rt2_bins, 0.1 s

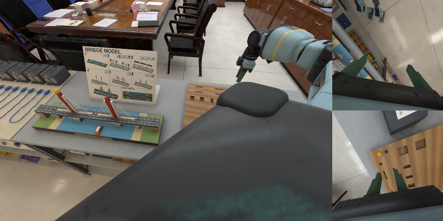R 345 -737 946, 0 0 -100, -57 82 0, 34. L 358 304 1180, 0 0 -100, 0 100 0, 110. Base. Head -38 51. Camera 123 -46 1393, 50 -39 -78, -61 -79 0

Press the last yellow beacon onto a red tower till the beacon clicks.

0 125 120 116 128 128 132 177 128 128 128 128 128 128 0 128 128 128 128 128
